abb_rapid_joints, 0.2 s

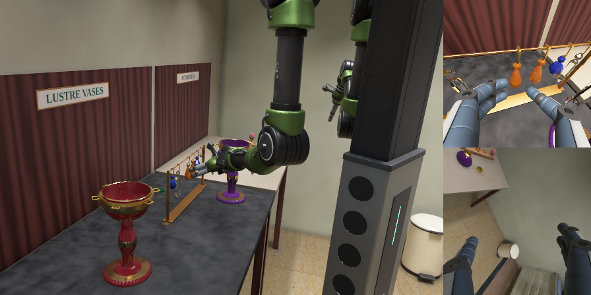R joints 57 -6 132 11 -104 17, 346 -598 1173, 46 -74 -50, 0 -56 83, 126, tips 0 -75 146, 12 74 147, -12 74 147. L joints -22 -12 85 62 -13 44, 540 78 927, 85 14 -50, 16 -99 0, 30, tips 0 24 146, 12 -23 147, -12 -23 147. Torso joints 806. Base. Camera -439 933 1395, 68 -68 -27, -69 -72 6
T_ROB_R: MoveAbsJ [57.3,-5.7,132.0,11.3,-104.2,17.0], vmax, fine, tool0;
T_ROB_R: g_MoveTo 126.1;
T_ROB_R: Set_thumb [0.0,-74.9,145.6];
T_ROB_R: Set_index [11.5,73.7,146.7];
T_ROB_R: Set_middle [-11.5,73.7,146.7];
T_ROB_L: MoveAbsJ [-22.0,-11.8,85.1,61.8,-13.3,44.2], vmax, fine, tool0;
T_ROB_L: g_MoveTo 29.7;
T_ROB_L: Set_thumb [0.0,24.0,145.6];
T_ROB_L: Set_index [11.5,-22.8,146.6];
T_ROB_L: Set_middle [-11.5,-22.8,146.6];
Set_torso [805.8];
Set_base [0.0,0.0,0.0];

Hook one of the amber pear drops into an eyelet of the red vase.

T_ROB_R: MoveAbsJ [57.3,-5.6,131.9,11.3,-104.2,17.1], vmax, fine, tool0;
T_ROB_R: Set_index [11.5,73.6,146.8];
T_ROB_R: Set_middle [-11.5,73.6,146.8];
T_ROB_L: MoveAbsJ [-20.0,-9.3,81.5,68.8,-14.5,36.4], vmax, fine, tool0;
T_ROB_L: g_MoveTo 30.1;
T_ROB_L: Set_thumb [0.0,24.2,145.7];
T_ROB_L: Set_index [11.5,-23.1,146.7];
T_ROB_L: Set_middle [-11.5,-23.1,146.7];
